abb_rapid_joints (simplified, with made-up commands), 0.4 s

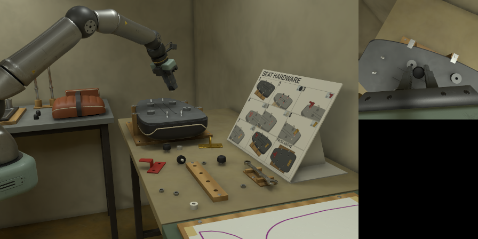R joints 12 50 26 61 -29 48 16, 800 5 189, 45 -2 -90, -2 -100 2, 24. Torso joints 507. Base. Camera -273 -1050 418, 70 67 -25, 68 -73 -4
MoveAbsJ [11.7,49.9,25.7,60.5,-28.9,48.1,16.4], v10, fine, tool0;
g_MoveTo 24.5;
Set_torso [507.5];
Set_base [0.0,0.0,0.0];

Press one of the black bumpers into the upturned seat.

MoveAbsJ [9.7,55.5,26.3,53.8,-28.8,48.6,13.7], v100, fine, tool0;
g_MoveTo 0.0;
Set_base [-0.2,0.2,0.0];
